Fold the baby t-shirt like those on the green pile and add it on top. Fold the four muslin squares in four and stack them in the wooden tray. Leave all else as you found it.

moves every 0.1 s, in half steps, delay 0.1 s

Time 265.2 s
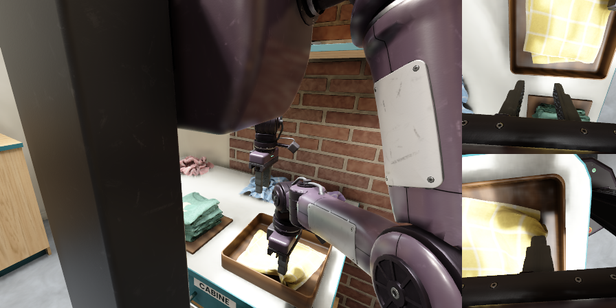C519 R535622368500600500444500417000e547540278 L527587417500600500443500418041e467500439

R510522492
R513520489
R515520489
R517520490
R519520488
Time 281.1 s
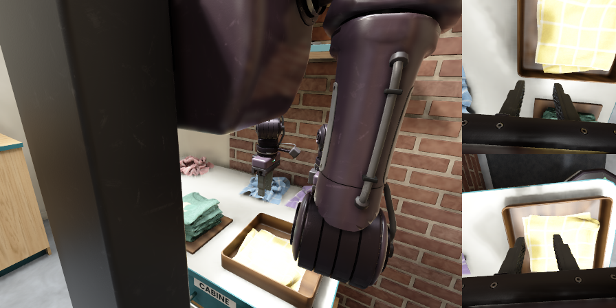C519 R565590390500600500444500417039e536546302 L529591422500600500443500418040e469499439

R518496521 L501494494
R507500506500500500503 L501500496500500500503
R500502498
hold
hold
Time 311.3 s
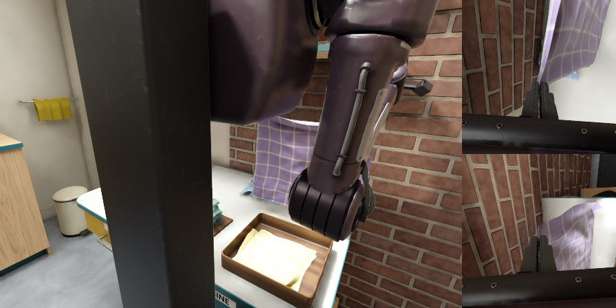C519 R599534413536576553458565436002e540546322 L526534462537577553457564437002e464547388

R507496497 B498535500
B497539500
B496543499
B496546499
B496549500
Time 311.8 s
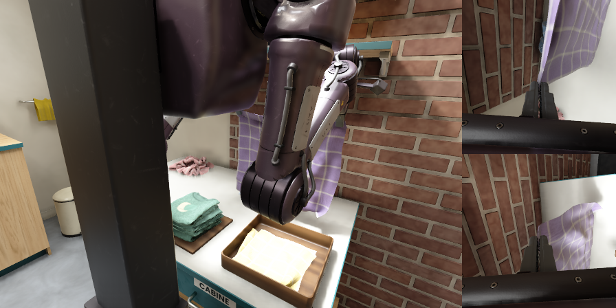C519 R578534424537576553457565437002e518546334 L505534474537577553456564437002e442547401

B496552500
B496555500
B496557499
B495558499
B495558499
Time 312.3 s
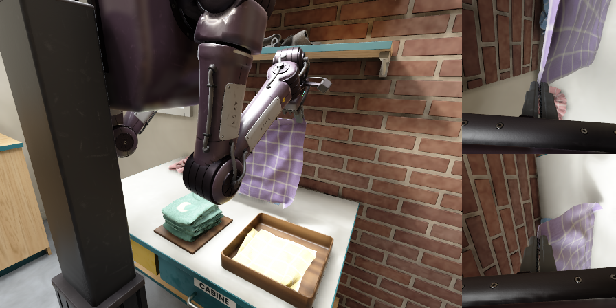C519 R554535438536576553457565437002e496546347 L482534488537576553456564437002e421547413

B496559499
R471492518 L469504519 B496561500
R468496515 L463504518 B495563500
R479500503498500500500 L478500507502498499500 B495563500
R495502495500500502500 B495561499
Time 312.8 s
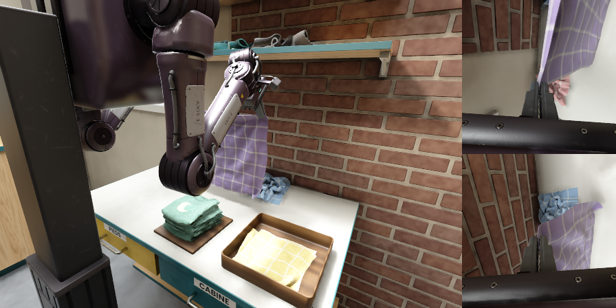C519 R525534456537576554457565437002e477547360 L452534506538576552457564437002e395546424

L506496493 B495559499
R510502492 B496556499
B496554500
B496552500
B496550499
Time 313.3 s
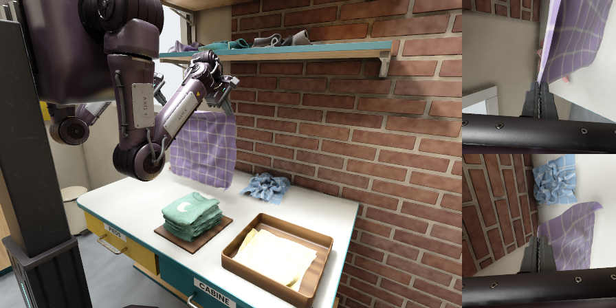C519 R495534472536577553456564437002e442547380 L423534523537576553457565438002e360547445

B496547499
B497543500
B497539500
B497535500
B497531499
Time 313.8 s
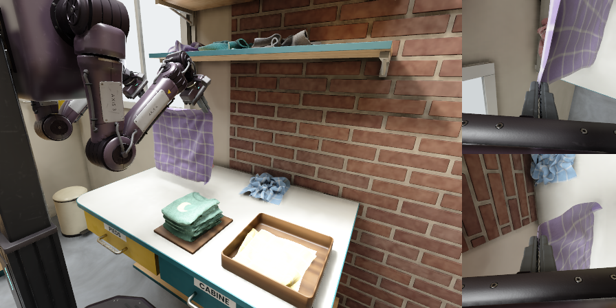C519 R476534483536577553456564437002e425547390 L404534534537576553457565438002e343547455

B498526499
B499522500
B499517500
B499512500
B499506500
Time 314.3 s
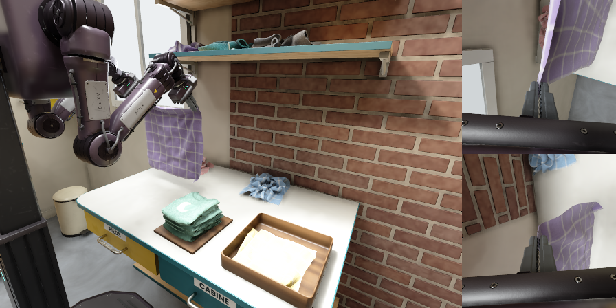C519 R465534490536577553456564437002e413547397 L393534540537576553457565438002e331547462

hold
hold
hold
hold
hold
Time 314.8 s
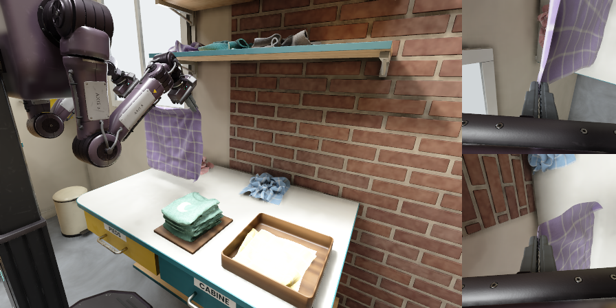C519 R465534489536577553456564437002e411547398 L393534540537576553456565438002e330547463

hold
hold
hold
hold
hold
